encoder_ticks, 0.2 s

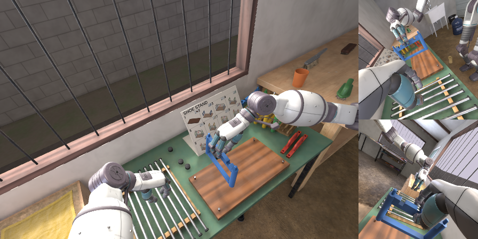R joints 57 30 -54 110 78 -54 -25, 575 121 278, 5 37 -93, 13 92 37, 14, tips 21 40 153, 34 74 155, 9 75 154. L joints 50 67 -42 94 106 -75 -72, 588 420 219, 0 1 -100, -8 100 1, 19, tips 21 -38 153, 34 -77 155, 9 -78 154. Torso joints 542. Base. Camera 211 444 918, 68 -30 -67, -51 -85 -13
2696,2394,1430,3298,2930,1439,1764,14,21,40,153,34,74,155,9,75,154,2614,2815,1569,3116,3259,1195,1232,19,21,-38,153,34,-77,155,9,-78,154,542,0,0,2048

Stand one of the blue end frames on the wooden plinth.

2697,2331,1401,3239,2943,1443,1701,0,22,51,149,33,69,153,9,71,152,2613,2815,1570,3117,3260,1196,1232,19,21,-38,153,33,-77,155,9,-77,155,542,0,0,2048
